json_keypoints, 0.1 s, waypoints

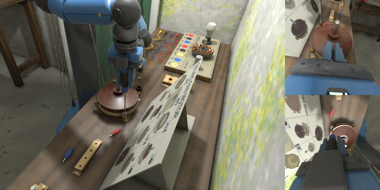R 498 41 990, 0 0 -100, -60 -80 0, 30. L 371 86 883, 62 -61 -49, -70 -72 0, 13. Base. Camera 997 -141 1395, -68 34 -65, 39 92 8
{"right": {"points": [498.1, 40.8, 1110.4, 513.3, 61.1, 990.5, 483.4, 20.9, 990.3]}, "left": {"points": [296.5, 158.8, 942.1, 359.6, 74.0, 882.9, 382.6, 97.5, 882.8]}, "base": [0.0, 0.0, 0.000]}

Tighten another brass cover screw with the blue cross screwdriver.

{"right": {"points": [497.7, 41.0, 1108.1, 507.9, 41.6, 988.1, 487.9, 40.7, 988.0]}, "left": {"points": [296.2, 158.4, 937.5, 359.1, 73.6, 878.1, 382.0, 97.0, 878.0]}, "base": [0.0, -0.3, 0.001]}
